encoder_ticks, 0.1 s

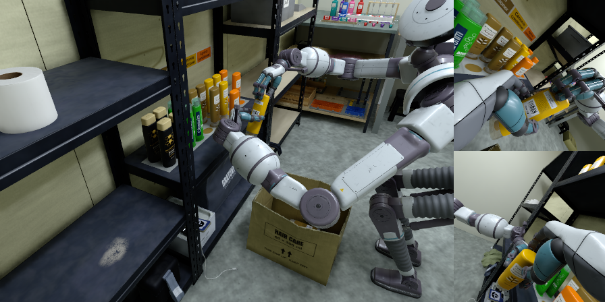R joints 107 41 -61 108 95 -39 -20, 766 62 818, 16 52 -84, 24 81 54, 32, tips 21 31 153, 30 84 154, 6 83 154. L joints 81 39 -32 88 120 -67 20, 781 101 743, -54 -82 -19, -84 53 10, 55, tips 21 -20 153, 29 -96 155, 5 -95 154. Torso joints 165. Base. Camera 350 1212 1339, 38 -74 -55, -89 -46 0
3268,2517,1359,3282,3128,1600,1822,32,21,31,153,30,84,154,6,83,154,2971,2488,1689,3049,3409,1283,2279,55,21,-20,153,29,-96,155,5,-95,154,165,0,0,2048

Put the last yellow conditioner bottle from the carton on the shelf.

3267,2517,1360,3282,3128,1601,1822,17,24,56,146,29,69,150,7,73,151,2971,2488,1689,3050,3408,1284,2280,39,23,-46,148,29,-80,152,6,-85,152,166,0,0,2048
